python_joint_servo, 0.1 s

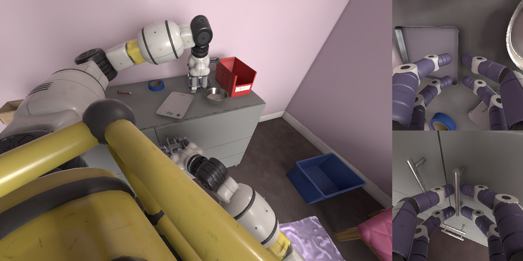R joints 38 -6 -76 107 -150 57 -81, 364 459 651, 9 87 -49, 100 -10 0, 12, tips 29 -19 234, 29 19 235, -29 19 235, -29 -18 235. L joints 86 62 -72 102 -111 103 -94, 744 622 810, 22 28 -93, -58 -73 -36, 21, tips 29 22 234, 29 -25 234, -29 -25 235, -29 24 235. Torso joints 409. Camera 139 54 1272, 49 47 -73, 69 -73 0
right.servo_j([0.661, -0.106, -1.320, 1.869, -2.619, 0.993, -1.416])
right.gripper.move(0.012)
right.move_thumb(0.029, -0.019, 0.234)
right.move_index(0.029, 0.019, 0.235)
right.move_middle(-0.029, 0.019, 0.235)
right.move_ring(-0.029, -0.018, 0.235)
left.servo_j([1.510, 1.089, -1.263, 1.785, -1.937, 1.797, -1.636])
left.gripper.move(0.021)
left.move_thumb(0.029, 0.022, 0.234)
left.move_index(0.029, -0.025, 0.234)
left.move_middle(-0.029, -0.025, 0.235)
left.move_ring(-0.029, 0.024, 0.235)
torso.move(0.409)

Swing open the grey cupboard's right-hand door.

right.servo_j([0.660, -0.105, -1.319, 1.870, -2.621, 0.990, -1.416])
right.gripper.move(0.004)
right.move_thumb(0.029, -0.014, 0.234)
right.move_index(0.029, 0.014, 0.235)
right.move_middle(-0.029, 0.014, 0.235)
right.move_ring(-0.029, -0.014, 0.235)
left.servo_j([1.507, 1.088, -1.267, 1.782, -1.940, 1.797, -1.636])
left.gripper.move(0.025)
left.move_thumb(0.029, 0.026, 0.236)
left.move_index(0.029, -0.025, 0.235)
left.move_middle(-0.029, -0.024, 0.235)
left.move_ring(-0.029, 0.025, 0.235)
